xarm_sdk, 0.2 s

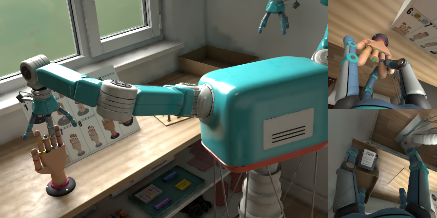R 437 -324 328, 0 0 -100, 0 100 0, 126, tips 0 -73 123, 72 0 123, 0 72 123, -72 0 123. L 148 710 223, 3 0 -100, 100 9 3, 11, tips 0 12 122, 80 0 120, 0 -12 123, -76 0 122. Base. Camera -936 692 797, 84 -28 -46, -35 -93 -7
right.set_servo_cartesian([437.3, -324.2, 328.1, 180.0, -0.1, 180.0])
right.set_gripper_position(850)
right.move_thumb(0.0, -72.6, 123.2)
right.move_index(72.4, 0.0, 123.3)
right.move_middle(0.0, 72.4, 123.3)
right.move_ring(-72.4, 0.0, 123.3)
left.set_servo_cartesian([148.1, 710.1, 223.3, 178.2, 0.0, 95.4])
left.set_gripper_position(75)
left.move_thumb(0.0, 12.4, 122.3)
left.move_index(80.4, 0.0, 120.3)
left.move_middle(0.0, -12.1, 122.6)
left.move_ring(-75.7, 0.0, 121.6)
base.move(0.0, 0.0, 0.0)

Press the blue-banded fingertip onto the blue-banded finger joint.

right.set_servo_cartesian([437.5, -323.9, 328.1, 180.0, 0.0, 180.0])
left.set_servo_cartesian([148.9, 710.4, 221.5, 178.3, 0.1, 95.4])
left.set_gripper_position(0)
left.move_thumb(0.0, 1.4, 116.3)
left.move_index(84.3, 0.0, 117.3)
left.move_middle(0.0, 3.9, 113.7)
left.move_ring(-75.7, 0.0, 121.5)
base.move(0.0, 0.1, 0.0)
